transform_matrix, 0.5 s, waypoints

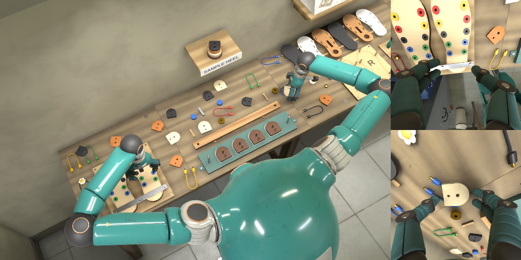R 462 -428 33, 13 3 -99, -83 55 -9, 63, tips 0 -41 146, 12 39 147, -12 39 147. L 374 303 143, 0 0 -100, -18 -98 0, 59, tips 0 39 146, 12 -37 147, -12 -38 147. Base. Camera -219 316 1475, 44 -17 -88, -47 -88 -6
right matrix: -0.540 -0.832 0.128 0.462 -0.836 0.547 0.029 -0.428 -0.094 -0.092 -0.991 0.033; gripper: 0.063; thumb: 0.000 -0.041 0.146; index: 0.012 0.039 0.147; middle: -0.012 0.039 0.147
left matrix: 0.984 -0.176 0.001 0.374 -0.176 -0.984 -0.001 0.303 0.001 0.000 -1.000 0.143; gripper: 0.059; thumb: 0.000 0.039 0.146; index: 0.012 -0.037 0.147; middle: -0.012 -0.038 0.147
base: 0.000 0.000 0.000

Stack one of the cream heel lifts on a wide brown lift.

right matrix: -0.540 -0.832 0.128 0.462 -0.836 0.547 0.029 -0.428 -0.094 -0.092 -0.991 0.020; gripper: 0.058; thumb: 0.000 -0.037 0.146; index: 0.012 0.035 0.147; middle: -0.012 0.035 0.147
left thumb: 0.000 0.038 0.145; middle: -0.012 -0.037 0.147
